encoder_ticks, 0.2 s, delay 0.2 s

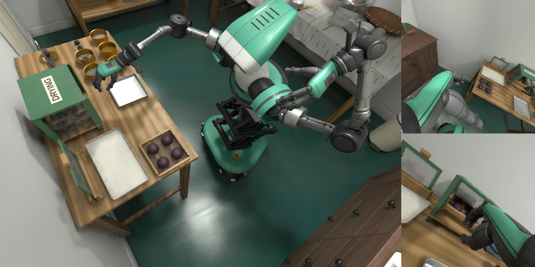R joints 121 47 -90 85 -123 42 -136, 781 -190 134, 46 9 -88, 87 15 47, 22, tips 15 28 124, 24 65 125, 7 65 125, -10 40 66, -22 39 59. L joints 75 116 31 108 -48 110 -74, 244 285 433, 46 -63 -63, -65 -72 24, 96, tips 15 12 123, 21 -106 124, 4 -106 125, -13 -107 122, -28 -104 102. Torso joints 85. Base. Camera 699 576 891, -27 -43 -86, -91 41 8
3419,2583,1022,3012,647,2528,502,22,15,28,124,24,65,125,7,65,125,-10,40,66,-22,39,59,2905,3365,2402,3282,1504,3296,1205,96,15,12,123,21,-106,124,4,-106,125,-13,-107,122,-28,-104,102,85,0,0,2048

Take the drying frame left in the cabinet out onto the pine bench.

3405,2455,1028,2796,720,2477,392,22,15,28,124,24,65,125,7,65,125,-10,40,66,-21,39,59,2905,3365,2403,3282,1505,3296,1205,96,15,12,123,21,-106,124,4,-106,125,-13,-107,122,-28,-104,102,85,0,0,2048
